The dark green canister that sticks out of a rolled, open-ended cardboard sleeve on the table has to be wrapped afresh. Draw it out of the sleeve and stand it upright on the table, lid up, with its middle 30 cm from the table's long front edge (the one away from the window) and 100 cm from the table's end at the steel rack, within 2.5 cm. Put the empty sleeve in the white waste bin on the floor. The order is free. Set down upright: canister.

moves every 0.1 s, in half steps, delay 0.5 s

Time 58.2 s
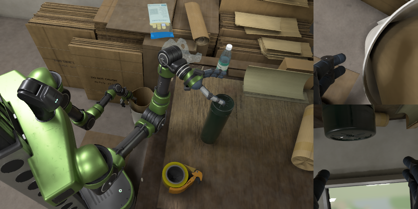C555 R569674396595528485516500599123t500429645i512570647m488570647e503740400 L455879521506600506598493518070t500546646i512459647m488459647e398807438

Lt500489498i500510499m500510499
Lt500490498i500510499m500510499
Lt500490498i500509498m500509498
Lt500491498i500509498m500509498
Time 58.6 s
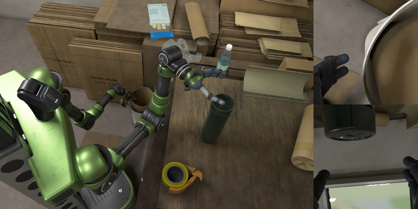C555 R569674396595528485516500599123t500429645i512570647m488570647e503740400 L455879521506600506598493518047t500532645i512468646m488468646e398807438

Lt500492499i500508499m500508499
Lt500494499
Lt500494499i500505500m500505500
Lt500494499i500505500m500505500
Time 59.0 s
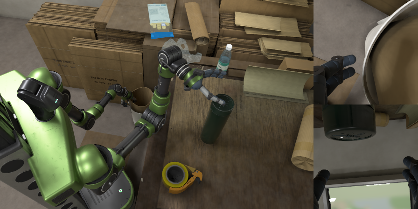C555 R569674396595528485516500599123t500429645i512570647m488570647e503740400 L455879521506600506598493518024t500520642i512480645m488479645e398807438

Lt500495499i500505499m500505499
Lt500495499i500505499m500505499
Lt500494499i500505499m500505499
hold
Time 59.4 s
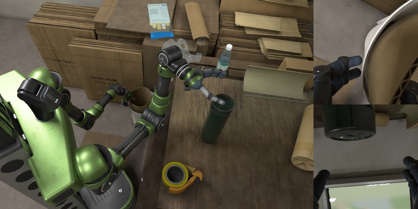C555 R569674396595528485516500599123t500429645i512570647m488570647e503740400 L455879521506600506598493518008t500513641i512488644m488487644e398807438

Lt500494498i500505499m500505499
Lt500493497i500506498m500506498
hold
Li500506498m500506498
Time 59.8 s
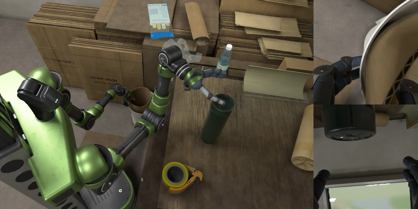C555 R569674396595528485516500599123t500429645i512570647m488570647e503740400 L455879521506600506598493518004t500511642i512490644m488490644e398807438

hold
Li500506498m500506498
hold
hold
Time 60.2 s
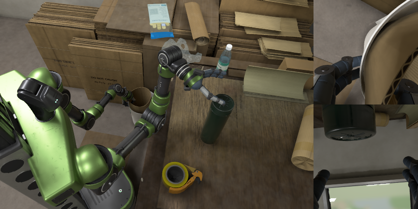C555 R569674396595528485516500599123t500429645i512570647m488570647e503740400 L455879521506600506598493518002t500510642i512491644m488490644e398807438

hold
hold
hold
hold
